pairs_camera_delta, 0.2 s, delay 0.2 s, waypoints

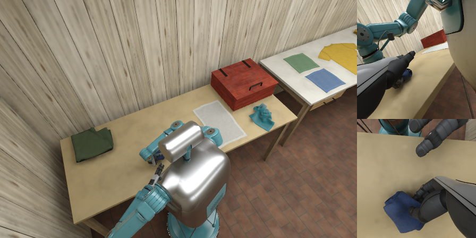R -164 287 1637, 25 -25 94, -13 95 29, 13, tips 16 37 122, 21 64 124, 4 66 124. L -112 424 1503, 45 25 86, -8 97 -24, 29, tips 56 -104 74, 27 -144 96, 4 -153 102. Base. Camera 2299, -4 -62 -78

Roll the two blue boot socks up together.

R: position x=-4 y=+8 z=-11 rotation rx=+0.0 ry=+0.0 rz=+0.0 grip=+4 thumb thumb_x=+0 thumb_y=-4 thumb_z=+2 index index_x=+0 index_y=+1 index_z=+0 middle middle_x=+0 middle_y=-1 middle_z=+0 | L: position x=+0 y=+0 z=+0 rotation rx=-0.1 ry=-0.3 rz=+0.1 grip=-1 thumb thumb_x=-1 thumb_y=+0 thumb_z=+0 index index_x=+0 index_y=+0 index_z=+0 middle middle_x=+0 middle_y=+0 middle_z=+0 | base forward=+0 left=+0 turn_left=+0.0
